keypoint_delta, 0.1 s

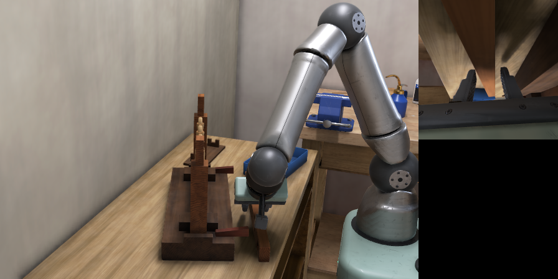R 121 539 1023, -1 74 67, -100 0 -1, 39. Base. Camera 568, 1 34 94, 100 -2 0

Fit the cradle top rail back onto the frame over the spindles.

R500500500462500500539500500
